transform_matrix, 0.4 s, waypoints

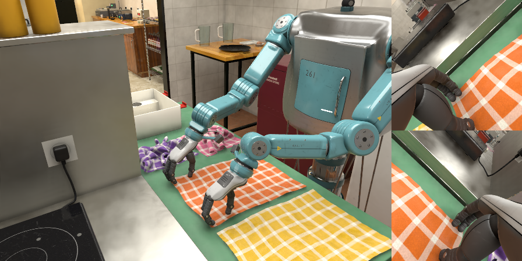R 625 -116 18, 0 0 -100, 100 -1 0, 45, tips 15 17 124, 21 77 125, 4 77 125. L 626 104 18, 0 0 -100, -100 0 0, 45, tips 15 -17 124, 21 -77 125, 4 -77 125. Base. Camera 1006 643 601, -45 -78 -44, -86 51 -3
right matrix: 0.009 1.000 -0.002 0.625 1.000 -0.009 -0.002 -0.116 -0.002 -0.002 -1.000 0.018; gripper: 0.045; thumb: 0.015 0.017 0.124; index: 0.021 0.077 0.125; middle: 0.004 0.077 0.125
left matrix: 0.000 -1.000 0.000 0.626 -1.000 0.000 0.000 0.104 0.000 0.000 -1.000 0.018; gripper: 0.045; thumb: 0.015 -0.017 0.124; index: 0.021 -0.077 0.125; middle: 0.004 -0.077 0.125
base: 0.000 0.000 0.000

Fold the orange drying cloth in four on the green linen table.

right matrix: 0.009 1.000 -0.001 0.625 1.000 -0.009 -0.002 -0.116 -0.002 -0.001 -1.000 0.013; gripper: 0.046; thumb: 0.015 0.016 0.124; middle: 0.004 0.076 0.125
left matrix: 0.000 -1.000 0.000 0.626 -1.000 0.000 0.000 0.104 0.000 0.000 -1.000 0.013
